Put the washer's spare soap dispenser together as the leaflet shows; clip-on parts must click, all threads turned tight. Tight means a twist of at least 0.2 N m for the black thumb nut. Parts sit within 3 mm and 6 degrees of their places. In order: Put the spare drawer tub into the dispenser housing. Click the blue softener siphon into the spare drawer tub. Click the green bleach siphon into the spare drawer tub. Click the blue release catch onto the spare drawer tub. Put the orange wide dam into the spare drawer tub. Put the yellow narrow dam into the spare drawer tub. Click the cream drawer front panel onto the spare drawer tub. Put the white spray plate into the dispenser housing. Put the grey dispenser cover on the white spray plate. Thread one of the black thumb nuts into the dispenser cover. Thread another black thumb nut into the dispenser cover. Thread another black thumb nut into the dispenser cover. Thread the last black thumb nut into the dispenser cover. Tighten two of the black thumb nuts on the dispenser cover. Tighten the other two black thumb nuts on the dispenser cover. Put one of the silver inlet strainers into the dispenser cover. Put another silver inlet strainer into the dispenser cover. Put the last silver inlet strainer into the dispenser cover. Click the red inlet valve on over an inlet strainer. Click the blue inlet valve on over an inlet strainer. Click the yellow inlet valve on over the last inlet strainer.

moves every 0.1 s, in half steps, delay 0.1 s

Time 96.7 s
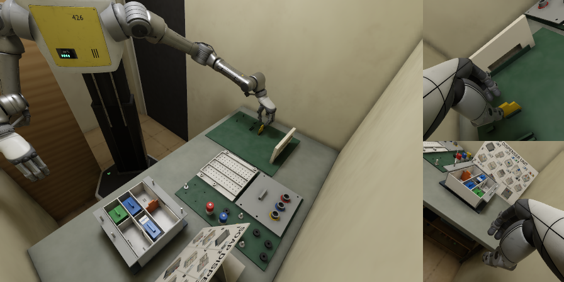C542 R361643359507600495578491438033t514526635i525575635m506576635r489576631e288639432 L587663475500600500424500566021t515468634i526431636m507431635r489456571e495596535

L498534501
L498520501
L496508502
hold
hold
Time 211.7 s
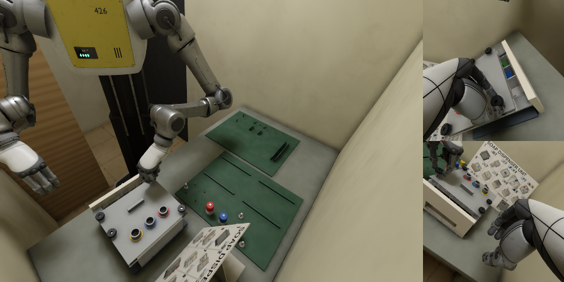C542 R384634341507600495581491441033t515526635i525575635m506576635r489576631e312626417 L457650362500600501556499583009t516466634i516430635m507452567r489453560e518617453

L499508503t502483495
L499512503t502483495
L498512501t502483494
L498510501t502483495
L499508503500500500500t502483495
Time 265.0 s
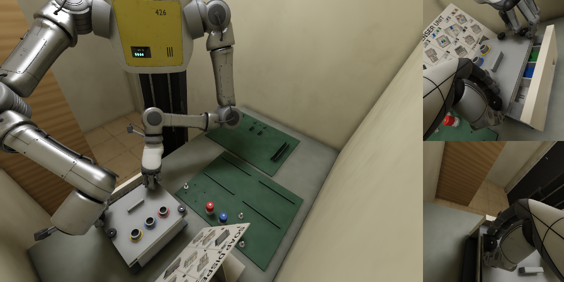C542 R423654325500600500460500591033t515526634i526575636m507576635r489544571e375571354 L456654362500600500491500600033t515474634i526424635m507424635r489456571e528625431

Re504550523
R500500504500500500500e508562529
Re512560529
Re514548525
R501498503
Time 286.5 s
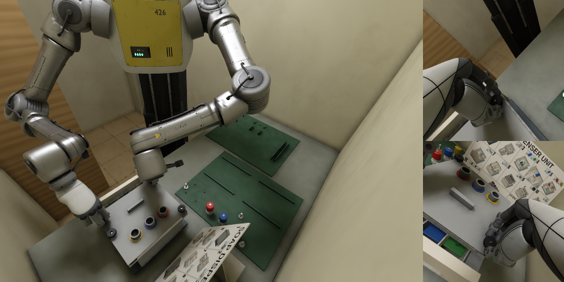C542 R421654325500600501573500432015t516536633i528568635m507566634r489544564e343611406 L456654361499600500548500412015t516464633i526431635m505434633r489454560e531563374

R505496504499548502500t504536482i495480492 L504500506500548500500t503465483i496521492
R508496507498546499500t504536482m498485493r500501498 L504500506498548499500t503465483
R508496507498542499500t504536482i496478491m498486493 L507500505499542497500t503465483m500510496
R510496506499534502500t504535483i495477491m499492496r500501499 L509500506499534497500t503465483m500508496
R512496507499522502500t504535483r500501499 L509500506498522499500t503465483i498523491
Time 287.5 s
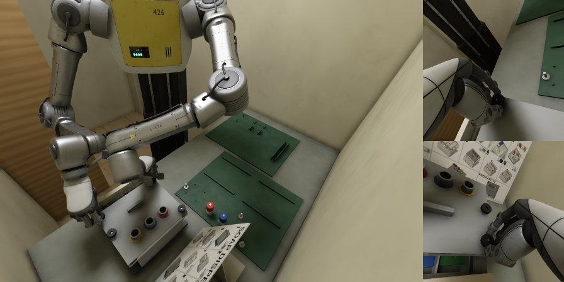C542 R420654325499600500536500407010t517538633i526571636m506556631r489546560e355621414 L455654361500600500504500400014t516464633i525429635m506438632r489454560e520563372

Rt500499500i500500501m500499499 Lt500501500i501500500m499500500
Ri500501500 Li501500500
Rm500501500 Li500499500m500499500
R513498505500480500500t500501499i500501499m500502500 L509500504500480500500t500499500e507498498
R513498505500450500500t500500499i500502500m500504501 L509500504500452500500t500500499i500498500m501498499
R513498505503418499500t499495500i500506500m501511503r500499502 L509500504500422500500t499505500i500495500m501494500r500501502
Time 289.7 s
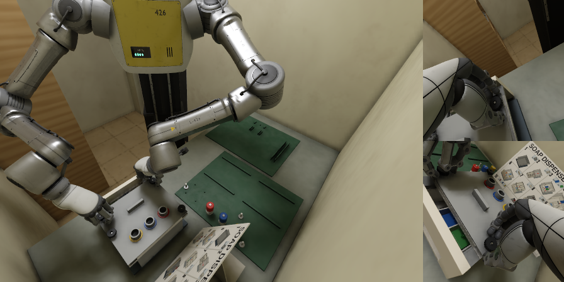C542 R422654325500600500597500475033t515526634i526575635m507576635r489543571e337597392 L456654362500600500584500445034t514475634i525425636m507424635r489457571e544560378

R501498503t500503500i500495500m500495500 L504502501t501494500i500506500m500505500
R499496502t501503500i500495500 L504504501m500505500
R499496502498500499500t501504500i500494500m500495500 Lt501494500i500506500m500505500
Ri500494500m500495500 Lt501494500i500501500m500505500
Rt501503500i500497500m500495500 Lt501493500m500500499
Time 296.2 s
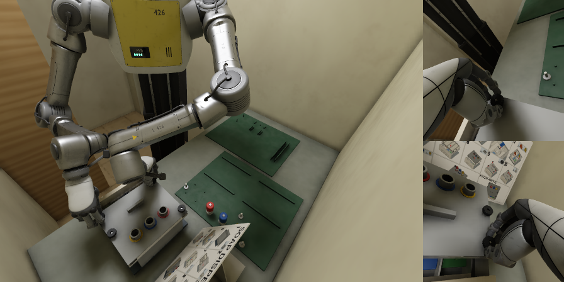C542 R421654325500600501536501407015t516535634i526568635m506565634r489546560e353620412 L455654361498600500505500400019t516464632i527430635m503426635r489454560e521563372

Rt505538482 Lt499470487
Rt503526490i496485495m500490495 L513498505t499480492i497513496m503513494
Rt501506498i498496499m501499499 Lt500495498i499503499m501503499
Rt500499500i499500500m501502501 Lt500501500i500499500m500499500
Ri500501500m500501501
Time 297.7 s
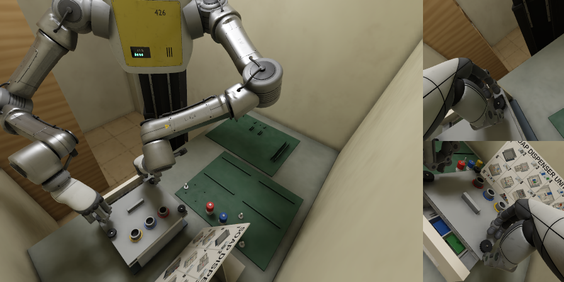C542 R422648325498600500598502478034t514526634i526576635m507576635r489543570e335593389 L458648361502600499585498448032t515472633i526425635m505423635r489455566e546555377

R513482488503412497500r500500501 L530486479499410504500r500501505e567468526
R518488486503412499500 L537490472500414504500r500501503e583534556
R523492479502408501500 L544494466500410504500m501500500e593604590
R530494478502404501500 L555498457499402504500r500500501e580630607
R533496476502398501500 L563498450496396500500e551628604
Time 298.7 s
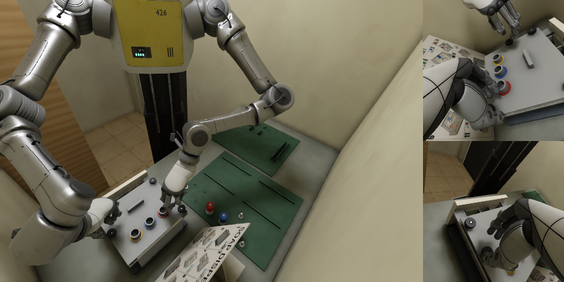C542 R435647313501600500496500600034t515526634i526576635m507576635r489543571e387572352 L483646337499600501528499596033t515474634i526425636m507424635r489456571e565594412

R512494492499414504500e583452481 L521498480497412497500
R503494497499438502500e550474492 L508496490498436495500
R500496500499468502500 L499496497498468495500
R497498503499490502500 L497498501499490497500
R499498504
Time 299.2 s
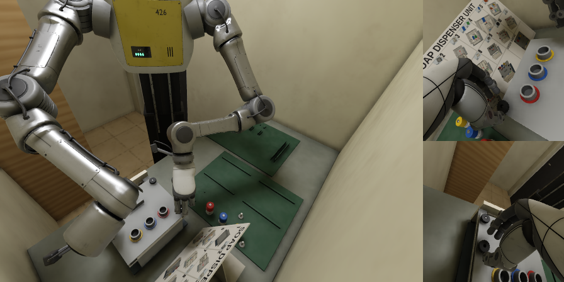C542 R437646312500600500452500588034t515526634i526576635m507576635r489543571e397565350 L487646334499600500481500598033t515474634i526425636m507424635r489456571e554603412

hold
L499498502
hold
R497498503
R494498504
hold
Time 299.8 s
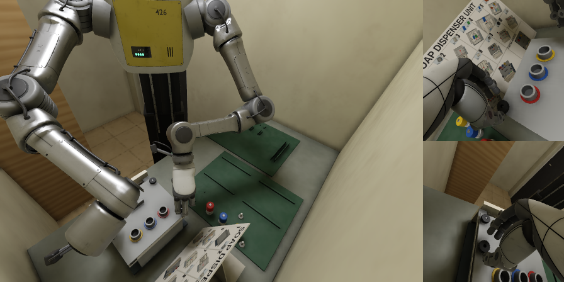C542 R437646312499600500452500588034t515526634i526576635m507576635r489543571e397565350 L487646334500600500481500598033t515474634i526425636m507424635r489456571e554603412

hold
hold
R500502504 L499504504
R500510504501500498500 L499510504499500497500
R500522504 L499522504
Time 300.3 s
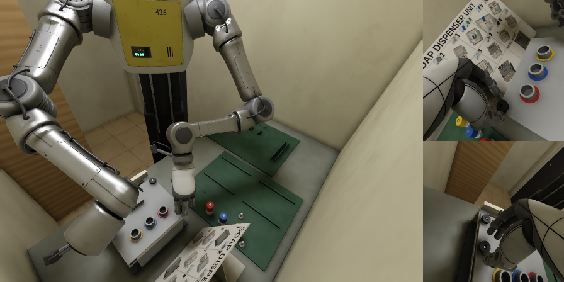C542 R437647312500600500452500588034t515526634i526576635m507576635r489543571e397566350 L487647334500600500481500598033t515474634i526425636m507424635r489456571e553603412

R499528504 L499528502
R499524504 L499524502
R499514504 L499516502
R499506504
hold
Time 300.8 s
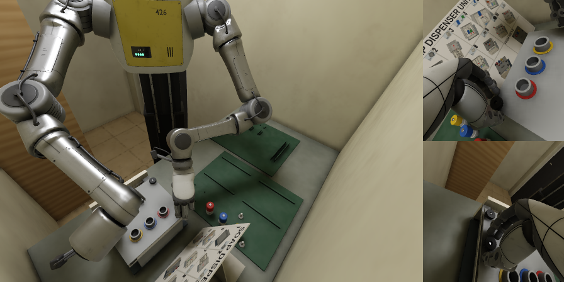C542 R437653312500600500452500588034t515526634i526576635m507576635r489543571e400569351 L486653334501600500481500598033t515474634i526425636m507424635r489456571e552605414

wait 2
Rt500502500i499497500m500497500 Lt501497500i500505500m500504500
Rt501504500i499495500m500496500 Lt501495500i500507500m500505500
Rm500496500 Li500507500m500505500
Rt501503500i500496500m500496500 Lt501496500i500507499m500505500
Rt500503500i500496500m500496500 Lt501496500i499502499m500505500
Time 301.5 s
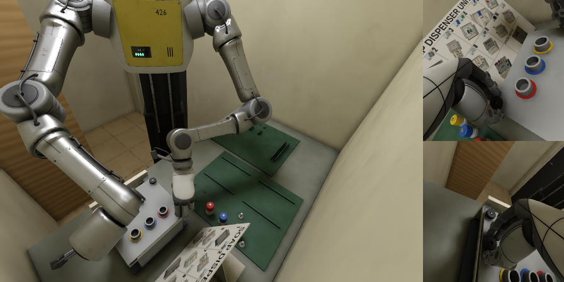C542 R436653312500600500452500588026t515529634i525571635m507571635r489543571e400569351 L486653334501600500481500598023t515469634i526431636m507429635r489456571e552605414

R500498504500504500500t500503500i500495500m500496500 L499498502500504500500m500505500
R499498502500528500500t500503500i500501500m500501500 L501500503500528500500t500495499i499505499m500502499r500500499e531476493
R499498502500558500500t500503501i500501500 L501500503500558500500t501490497i499508498m499504497r500500497
R499498502500588500500t500502499i500496499m500497499e471504502 L501500503502590501500t501488496i499509498m499505497
R497498503500608500500t500508497i499491498m500493498r500500497 L501498503502610501500t501487496i499509498m500506498r500500497
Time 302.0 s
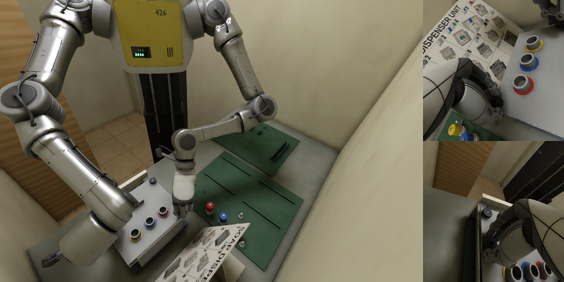C542 R437653312500600500479500598022t516533635i526570636m507571635r489543571e396570351 L487653334502600500510500600018t516467634i526433636m506432635r489456569e562597412

R495498502498618499500t501514495i498488497m499491497 L499498502501618503500t501486496i498510497m500506498r500500497e564370446
R493496502499616497500t501514496r500500497e386512516 L499498504503616503500t501486496r500500497
R493496502500596496500t501514496r500500497 L501496503503596503500t501485496r500500497
R495496502500574496500t501514496r500500497 L502498501503572503500t500485495r500499497
R497496503499562497500t501514496r500500497 L504498500502560501500t500485495r500499497e462410431
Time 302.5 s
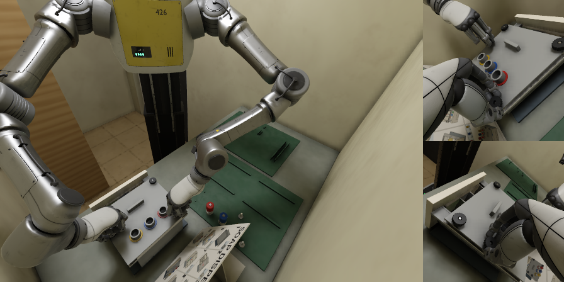C542 R436653312499600500568501574018t516534633i526568636m506567635r489544567e370573356 L487653334501600500587499548017t516467634i526434636m506433634r489456565e569561394

R497496503501560498500t501514496r500501497e441502520 L505498498500558500500t500485495r500499497e463466457
R497498503501570498500t500514496r500501497 L503496499500568500500t500486496e467534485
R497498501498580499500t500514496r500501497 L500496500502580501500t500487496r500499498e458566492
R497498503498586499500t500514496r500501498 L500498500504588501500t499487496i498512496
R496500505498590499500t500513496e437514540 L498498499503592499500t499487496r500499499
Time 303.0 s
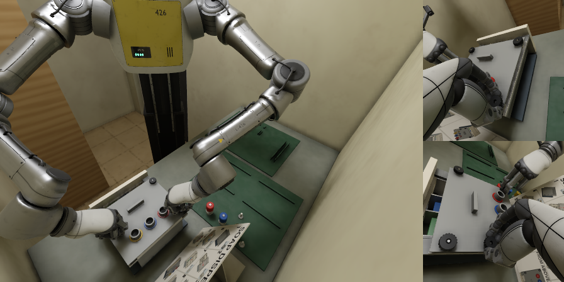C542 R436653312499600501598501518017t516534634i526568636m506568635r489545562e351573363 L487653334500600499599500488017t516466633i526432636m506432635r489454561e560566388

R496498505498592499500t500513496r500502499e449550557 L498498499501594498500t499487496
R498498506497594497500t500513496 L498498499501596498500t499487496i498511497
R500498506496598499500t500513496 L498498499501598498500t499487496
R500498504496602499500t500513496 L498498499501602498500t499487496
R502498505496610500500t500513496 L499498502501610498500t499487496e382486460
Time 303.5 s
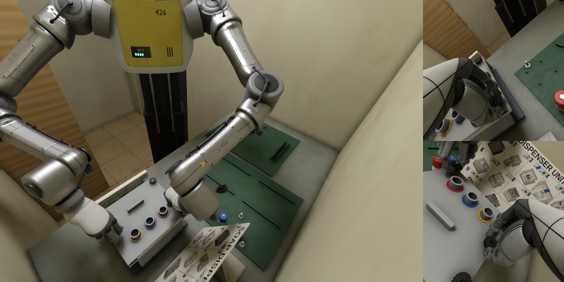C542 R436653312500600502578501437018t516534634i526568636m506568635r489547560e345592379 L487653333499600499554500416017t516466633i526432636m506432635r489454560e536568377

R500496504496610500500t500513496 L499498502500610496500t498487496
R501496503497596501500t499513496 L497498501500596496500t498487496
R501496503497570503500t499513496 L499496502499570497500t498487496e449494488
R501496503497536503500t499514496 L499498502501536498500t498487496i498511496
R501496503t499514496 Lt498487496
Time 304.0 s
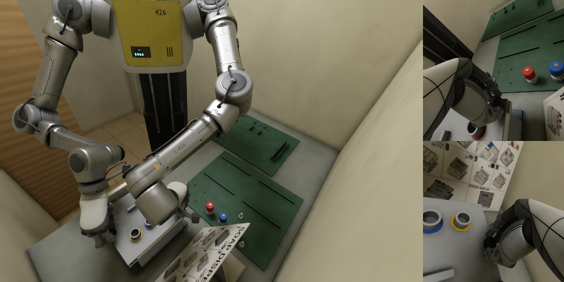C542 R436653313501600500509500400018t516534634i526568636m506567635r489547560e361610389 L487653334499600500478500403017t516466633i526433636m506432635r489454560e521564373

Rt499511496i499491497m501496498 Lt498487496
Rt499513496i498490497m500495498 L499496502498500499500t498487496
Rt499514496m500494498 Lt498487496
Rt499514496 Lt498487496
Rt499509498i499494498m500497499 Lt499492498i499506498m500504499
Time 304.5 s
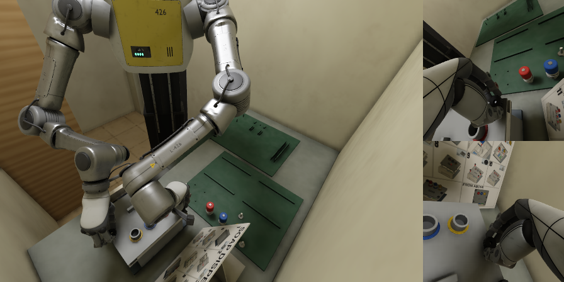C542 R436653313500600500507500400018t516534634i526568636m507567635r489547560e361610389 L487653334500600500476500403017t516466633i527433636m506432635r489454560e521564373

Rt500501500i500499500m500499500 Lt500499500i500501500m500501500
R499496502500490500500t500499500i500501500m500501500 L499498502500490500500t500501500i500499500m500499500
R499498502500462500500 L499498502500462500500
R499498502502432501500t500500499m500501499 L501498503498432499500t500501500i499500500m500499500
R499498502502404501500t500499500i500501500m500501500 L501498503498406499500t500501500i499500500e557508514
R499498502500390500500t499496500i500504500m500504500 L503498503499392502500t499504500i500497500m500497500
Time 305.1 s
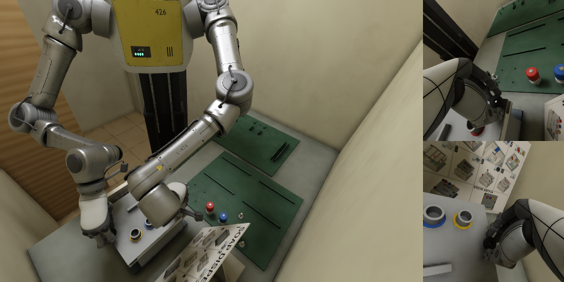C542 R436653313499600500541501409022t515532634i526570636m507569635r489547560e350601385 L486653333501600499511499401022t516468634i527430636m506430635r489454560e528565374

R499498502501390498500t499495500i500507499m500506500r500498504 L506498502499390504500t499506500i499493499m500495500r500502504e597502527
R499496502503394497500i500505499r500499505 L505498504499394504500i499493499r500503507
R498494499503402497500t500498500i500502499r500499506 L504498506499400504500t500502500i499497499r500503507
R497494497501408498500i500499500r500499506 L504498506499406504500i500501500r500501506e588496543
R500494500503410499500e559464448 L502496505499410504500r500500504
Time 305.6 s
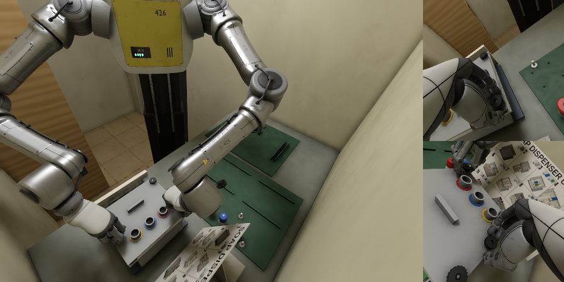C542 R435654312499600499598501481033t515527634i526576635m507575635r489545567e347574366 L487653333502600500588498452033t515474634i526423635m506425635r489457567e553565384

R503492503503412499500r500499503 L502498505499414502500
R505494504503416499500r500499502 L500498504499416502500r500500502e550464522
R504496501503422499500 L500498504497422503500m501499500
R503496503504430501500 L500498506497432503500e531484519
R503496503502436501500 L496498511499440504500e534548544
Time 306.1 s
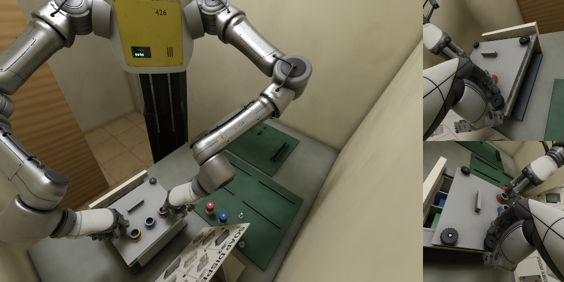C542 R435653312500600499582500558033t515526634i526575635m507575635r489543571e364573357 L487653333502600501595498531032t515473634i526425635m507425635r489457572e566556390

R503496503502438501500 L494498510499440504500e534596567
R503498503501424503500 L496500509497426501500e519632583
R503498503501400503500 L498500506496402499500e492656591
R505498504499386502500 L499500502496386499500
R504496506499380504500 L499498502496380500500
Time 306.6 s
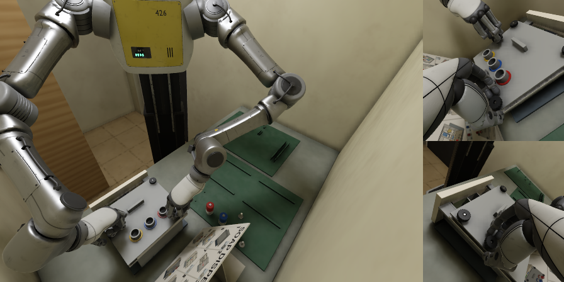C542 R436653311501600500527500596033t515526634i526575635m507575635r489543571e389571352 L487653334500600502556498583033t515473634i526425635m507425635r489457572e568589410

R500496504500392504500e597490499 L497498503496390499500
R499496504500410504500 L497498503497410497500
R499498504501442503500 L495498502497442497500
R500500504499474502500 L495500502497474497500
R500498504
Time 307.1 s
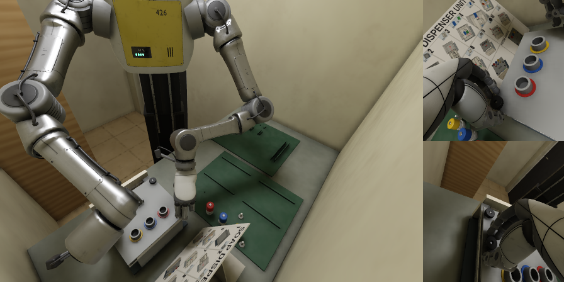C542 R436653312500600500453500588033t515526634i526575635m507575635r489543571e400569351 L487653334498600500482500598033t515473634i526425635m507425635r489457572e552607415

hold
Rt500499500i500501500m500501500 Lt500501500
Rt500503500i500497500m500497500 L500496504501500498500t500498501i500504500m499504500
R498498506t501504500i500496500 L500496504501500496500t500497501i500505500m499505500
R497498507502500501500i500496500m500496500 L499496504t501496500i500505500m500505500
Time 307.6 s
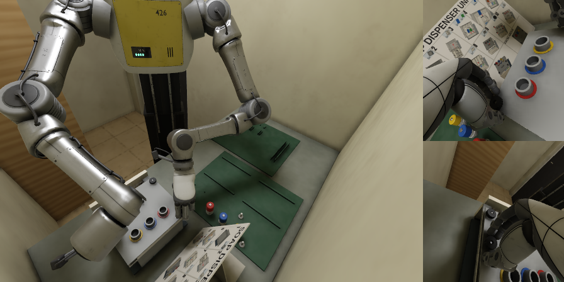C542 R437653312500600500452500588030t515527634i526574635m507574635r489543571e400569351 L487653334500600500481500598030t515473634i526427635m507427635r489457572e552606415

Rt500503500i500496500m500496500 Lt501495500i500505500m500505500
R500498504t500503500i500496500m500496500 Lt501495500i500503500m500505500
Ri500496500m500496500 Li499500500m500499500
R499498504498518499500t500503500i499500500m500499500 L499498504500518500500t500499500i499502500m500501500
R497498503498546499500m500501500 L499500504500546500500t500493498i499506498m500505498r500499499
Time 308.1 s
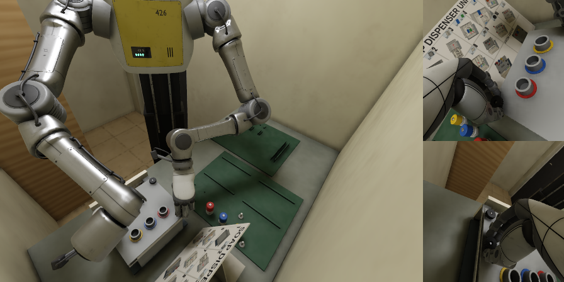C542 R437653312500600500453499588021t515532634i526569636m507569635r489543571e400570351 L487653334501600500482500598021t516468635i526430636m507430636r489457572e553606415

R497498501500576500500i499497499m500498499 L501500503500578500500t501487496i499510497m500509497r500500497
R497498501500602500500t500508498i500493499m500495499r500500498e457504500 L501500503502602501500t501484495i499511497m500510496r500500497
R497498503498616499500t501514496i499491498m500492498r500500497 L501498503504616501500t501484495r500500497
R495498502499618497500t501515495i499491497m500492497r500500497 L499498504503620503500t501485495r500500497e555354425
R493496502500606496500t501516495i498490497m500492497r500500497e389512519 L499498504503606503500t501485495i498509497r500500497
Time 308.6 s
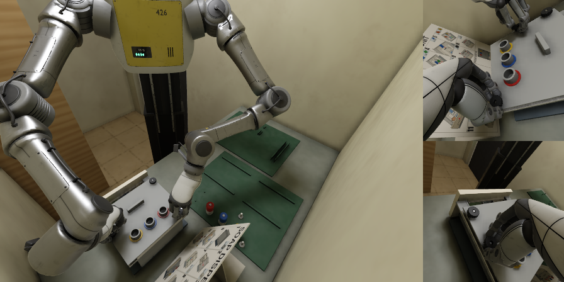C542 R436653312498600499533501594018t516534634i526568635m507568635r489543569e381572353 L487653334503600500561498579018t516466634i526432636m507432635r489456568e570581406

R495496502500586496500t501516495r500500497 L501498503503584503500t501484495r500500497
R495496502499574497500t501515495r500500497 L504498501503572503500t501484495i499507498r500499497e468386418
R497496503499572497500t501515495r500500497 L504498500502568501500t501483495m499507497r500499497e459438441
R497496503499576497500t501515496r500501497 L502498501503574499500t501484495r500499497e457516472
R497498503498582499500t501515496r500501497 L501498503503582499500t501485495i498510497r500499498e450556485
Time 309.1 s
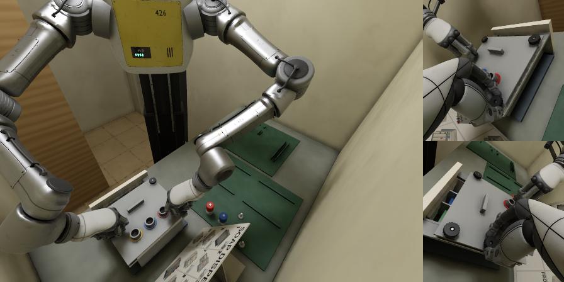C542 R436653312499600500589501546017t516534634i526568636m507568635r489544564e359573359 L487653334502600499599498516018t516466634i526432636m506433635r489456563e565561390

R497498503498586499500t501515495 L499498502504586501500t500485495r500499498
R497498503498590499500t501515495m499491497r500501498e437514540 L499498502504590501500t500486496r500498499
R496498505499594497500t501515495e450552556 L497498501503594499500t500486496
R498498506497596497500t501515496r499502499 L497498501501598498500t500486496
R500498504496598499500t501515496 L497498501501600498500t500485495
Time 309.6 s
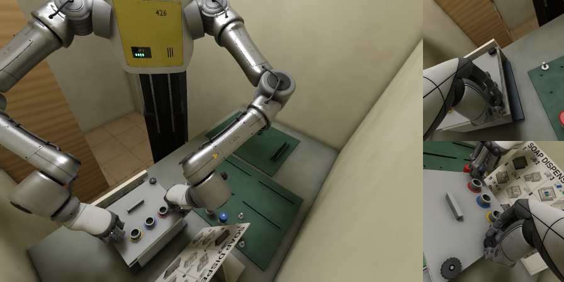C542 R436653312499600502594502466017t516535634i526568636m506568635r489545561e344581372 L487653334500600499579500439017t516466634i526432636m506433635r489453560e546568381

R502496505496602500500t501515496 L499498502501602496500t500485495e385500459
R502498505496610500500t501515495 L499498504501610496500t500485495e382486460
R501498503496610500500t501515495 L499498504501608496500t500485495
R501496503496594500500t501515495 L499498502501592496500t500485495e422490484
R501496503497566501500t501516495 L499498502499566497500t500485496
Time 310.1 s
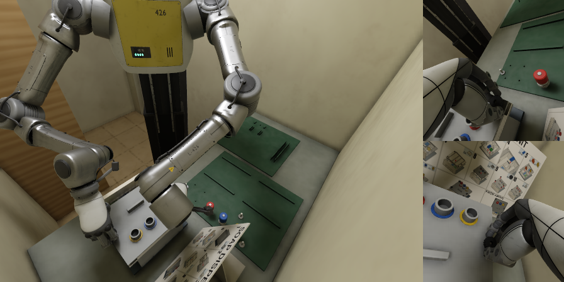C542 R436653313501600501528501404017t516534634i526568636m506567635r488547560e356607387 L486653334499600500497500400017t516466634i526432635m506433635r489453560e523565373

R501496503499532504500t501516495m500493497 L499498502499534497500t500485496m501507498
R501496503499510504500t501513496i498492497m500494497 Lt499485496
Rt501510497i499493498m500495498 Lt499485495
Rt501511497 Lt499485495
Rt501512497 Lt499486495
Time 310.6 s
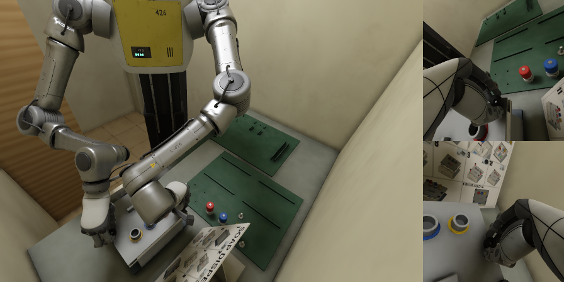C542 R436653313500600500507500400018t516533634i526568636m506567635r488547560e361610388 L486653333500600500475500403018t516466634i526432636m507432635r489453560e521565373

Rt501509497i499494498m500496498 Lt499488497i498508498m500507498
Rt500503499i499498499m500498499 Lt500496499i499503499m500503499
R499496502500498500500t500499500i499500500m500500499 L501498503498496499500t500501500i500499500m500499500
R499496502500474500500i500501500m500501500 L501498503498474499500
R499496502500444500500t500499500 L501498503500444500500
R499498502500414500500i500501500m500501500 L501500503500414500500t500501500i500499500m500499500e539510511
R499500502500392500500t500498500i500502500m500503500 L503500503500394500500t500503500i500498500m500498500
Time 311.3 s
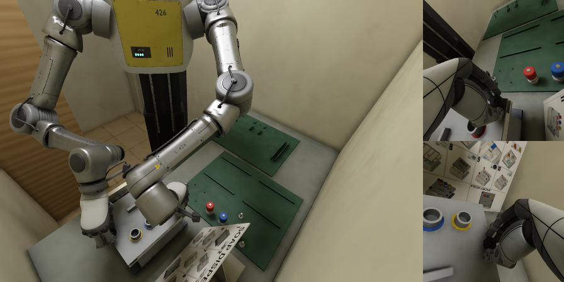C542 R436653313499600500534500406022t515531634i526570636m506569635r488547560e352603385 L486653333500600500503500400021t516467634i526429636m507430636r489453560e526566374

R499498502501388498500t499495500i500506500m500507500r500499503 L505498504499390502500t499507500i500494500m500494500r500501503e591504525
R499496502503392497500m500506500r500499505 L507498505499392502500t499505500i499495499r500501505
R500494500503400497500i499503500m500503500r500499506e503382417 L507496505499398502500i499498499r500501506
R497494497503406499500r501499506 L504496506499404504500r500501506
R498494499503408499500r501499505 L502496505499408504500r500502505e583490541
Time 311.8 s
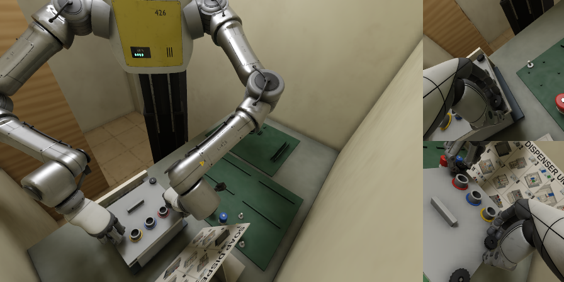C542 R435654312498600500597501474033t515527634i526576636m506575635r489545566e346575367 L487653333502600500584498446033t515473634i525424635m507424636r489455566e552566383

R502492501503410499500r500498504 L502498505499410504500r500502504
R506492502503414499500r500499502 L502500505497414501500
R506494502503416499500 L502500505497416501500
R503496503503420499500 L500498506497422503500e544508537
R503496503502426501500 L496496509499428504500e538558556
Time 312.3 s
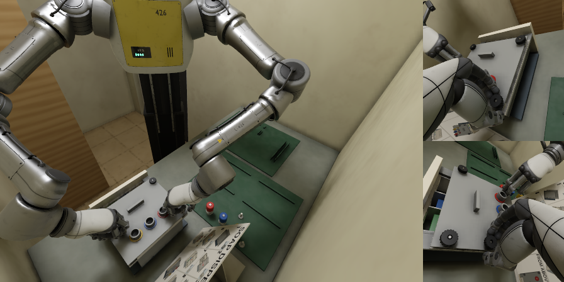C542 R435653312500600499586500551033t515526634i525576636m506575635r489544571e363572357 L488654333502600501597498522033t515473634i525425635m507424636r489457571e567561392

R503498503501426503500 L494498510499428504500e527600573
R505498504501412503500 L495500507497414501500
R505498504501396503500 L498500506496396500500
R505496504500386504500 L499498502494384498500
R502496505500384504500e621488494 L499498502494382498500
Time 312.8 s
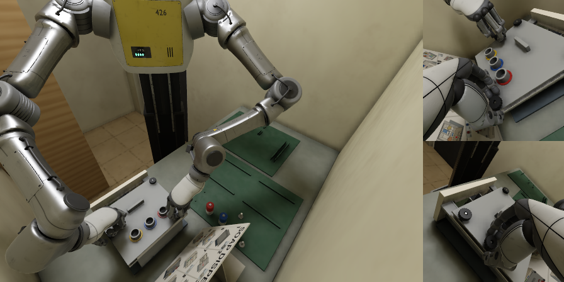C542 R436653311501600499522500597033t515526634i525576636m506575635r489544571e390571352 L487653334500600502552499586033t515474634i525425635m507424636r489457571e566593412

R500496504500396504500 L497498503496396499500
R499496504500416504500 L495498502497416497500e420564507
R499498504501448503500 L495498502497448497500
L497498503497478497500
R500498504499496502500
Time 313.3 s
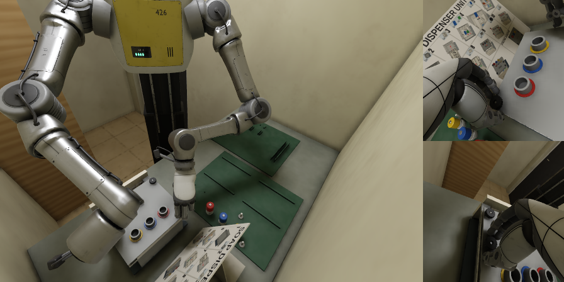C542 R436653312501600501452500588033t515526634i525576636m506575635r489544571e401569351 L486653334499600500482500598033t515474634i525425635m507424636r489457571e551608417

hold
hold
Rt500501500i500498500m500499500 L499496502501500498500m500502499
R498498506498500499500t501504500i500494500m500495500 L498496499t501497500i500503500m500505499
Rt501505500i500494500 Lt501496500i500504500m500505500
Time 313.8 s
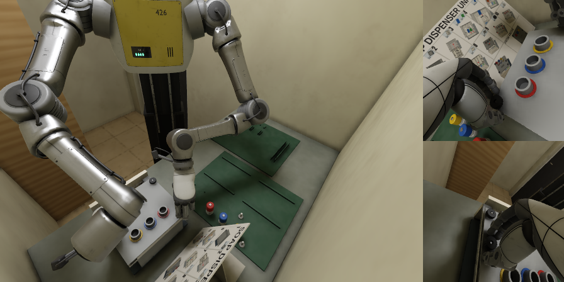C542 R437653312500600500452500588031t515527634i525574636m506575635r489544571e400569351 L487653334500600500481500598032t515473634i525425635m507426635r489457571e551608416

Rt501504500i500494500m500495500 Lm500504500
R500498504t501504500i500494500m500495500 Lt500497500i500504500m500504500
R500498504500504500500t501503500i500499499m500498500 L501498503500506500500t500497500m500505500
R501498503500528500500t501504500m500500499 L501498503500530500500i500504500m499500500
R499498502500558500500t500503499i499494499m500497499 L499500502502558501500t500501500i500504500
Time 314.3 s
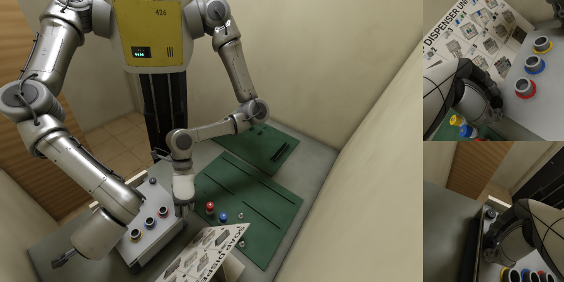C542 R437653312500600499455500589021t516532634i526569636m506569636r489544571e400570351 L486653334501600500485500599022t515469634i525431635m507431636r489457571e553606416

R499498504501588498500t501509497i499490498m500493497r500500498e468504500 L501500503502588501500t500498500i500499500m500503499e578428481
R497498503499608497500t501515495i498487497m500490497r500500497 L501498503502608501500t501491498i499502499m500506498r500500498
R496498500499618497500t501516495r500500497 L501498503501618503500t501485496i499505498m500509497r500500497
R496498500499616497500t501516495r500500497e390512517 L499496502500616504500t501484495i499508498m500509497r500500497
R495498502499600497500t501515495r500500497 L502496501502598505500t501485495r500500497
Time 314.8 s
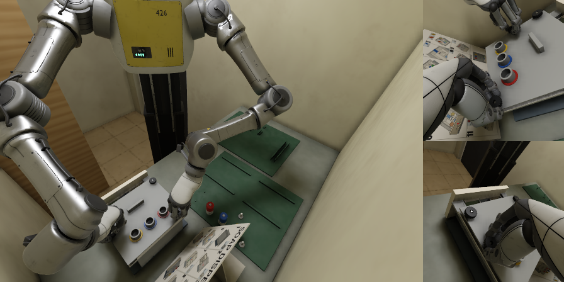C542 R436653312499600499541501591017t516534634i526567636m507567635r489544568e379572353 L487654334502600500568498574018t516467634i525432635m506432635r489457569e570580405

R495496502500582496500t501515495r500500497 L503496499503580503500t501485495r500500497
R495498502500572496500t501516495r500501497 L504496500502572501500t501485496r500500497
R497498501499574497500t501516495r500501497e428502525 L503496499500572500500t501485496r500499497e458462449
R497498501499580497500t501516496r500501497 L501496498502578501500t501486496r500499497e453524473
R497498503498584499500t501515496 L500494500502584501500t500486496r500499497
